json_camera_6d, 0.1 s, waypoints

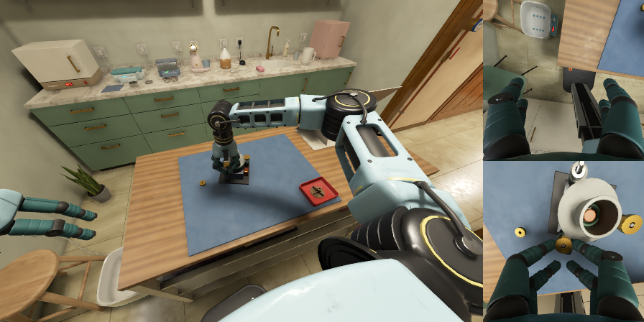R -56 24 615, 0 69 73, 99 -10 10, 20, tips 19 -18 131, 19 18 131, -19 12 130, -19 -12 129. L -329 134 261, 0 69 73, 88 -34 33, 112, tips 19 66 131, 19 -66 131, -19 -66 131, -19 66 131. Base. Head -28 47. Camera 578, 0 -69 -73
{"right": {"position": [-0.056, 0.024, 0.615], "rotation": [-0.144, -0.721, 0.678, 0.990, -0.103, 0.101], "gripper": 0.020, "thumb": [0.019, -0.018, 0.131], "index": [0.019, 0.018, 0.131], "middle": [-0.019, 0.012, 0.130], "ring": [-0.019, -0.012, 0.129]}, "left": {"position": [-0.329, 0.134, 0.261], "rotation": [-0.475, -0.639, 0.605, 0.880, -0.345, 0.327], "gripper": 0.112, "thumb": [0.019, 0.066, 0.131], "index": [0.019, -0.066, 0.131], "middle": [-0.019, -0.066, 0.131], "ring": [-0.019, 0.066, 0.131]}, "base": [0.000, 0.000, 0.000], "head": [-0.494, 0.812]}

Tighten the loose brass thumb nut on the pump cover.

{"right": {"position": [-0.063, 0.024, 0.615], "rotation": [0.207, -0.713, 0.670, 0.978, 0.152, -0.141], "gripper": 0.003, "thumb": [0.019, -0.004, 0.126], "index": [0.019, -0.002, 0.123], "middle": [-0.019, -0.001, 0.123], "ring": [-0.019, 0.002, 0.123]}, "left": {"position": [-0.330, 0.134, 0.261], "rotation": [-0.475, -0.640, 0.604, 0.880, -0.345, 0.327], "gripper": 0.112, "thumb": [0.019, 0.066, 0.131], "index": [0.019, -0.066, 0.131], "middle": [-0.019, -0.066, 0.131], "ring": [-0.019, 0.066, 0.131]}, "base": [0.000, 0.000, 0.000], "head": [-0.491, 0.812]}
